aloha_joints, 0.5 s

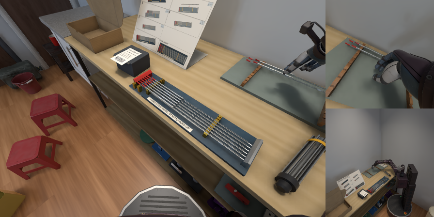R joints 128 67 -126 83 81 -66 72, 549 -438 848, 13 24 -96, 63 -77 -11, 15, tips 13 26 104, 20 53 106, 6 53 105, -8 33 56, -18 33 50. Torso joints 432. Base. Head 2 52. Camera 126 0 1146, 62 2 -79, 4 -100 0
[2.230, 1.167, -2.207, 1.446, 1.408, -1.144, 1.265, 0.18, 0.013, 0.026, 0.104, 0.020, 0.053, 0.106, 0.006, 0.053, 0.105, -0.008, 0.033, 0.056, -0.018, 0.033, 0.050, 0.432, 0.000, 0.000, 0.000, 0.035, 0.907]

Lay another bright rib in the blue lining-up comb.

[1.991, 1.019, -2.133, 0.938, 1.448, -1.032, 0.748, 0.18, 0.013, 0.025, 0.104, 0.020, 0.053, 0.106, 0.006, 0.053, 0.105, -0.008, 0.033, 0.056, -0.018, 0.033, 0.049, 0.432, 0.000, 0.000, 0.000, 0.035, 0.907]
